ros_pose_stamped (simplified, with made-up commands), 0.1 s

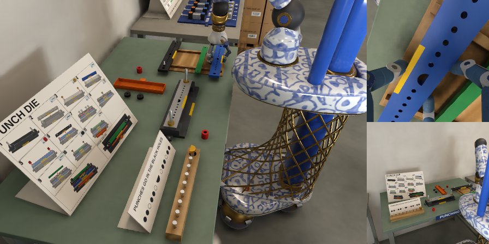R 316 -184 850, 0 0 -100, 100 0 0, 63, tips 0 -39 147, 34 21 147, -34 21 147. Base. Camera 227 1063 1530, 15 -73 -66, -98 -20 0
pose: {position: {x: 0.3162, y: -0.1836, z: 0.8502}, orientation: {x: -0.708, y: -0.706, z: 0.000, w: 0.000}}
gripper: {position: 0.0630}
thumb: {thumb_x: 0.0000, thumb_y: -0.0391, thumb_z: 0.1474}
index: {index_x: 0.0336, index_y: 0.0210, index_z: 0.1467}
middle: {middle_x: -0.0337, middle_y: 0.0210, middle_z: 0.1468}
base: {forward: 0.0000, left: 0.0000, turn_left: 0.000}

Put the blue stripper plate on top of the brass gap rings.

pose: {position: {x: 0.3162, y: -0.1836, z: 0.8500}, orientation: {x: -0.708, y: -0.706, z: -0.001, w: 0.000}}
gripper: {position: 0.0445}
thumb: {thumb_x: 0.0000, thumb_y: -0.0221, thumb_z: 0.1444}
index: {index_x: 0.0226, index_y: 0.0120, index_z: 0.1457}
middle: {middle_x: -0.0227, middle_y: 0.0120, middle_z: 0.1458}
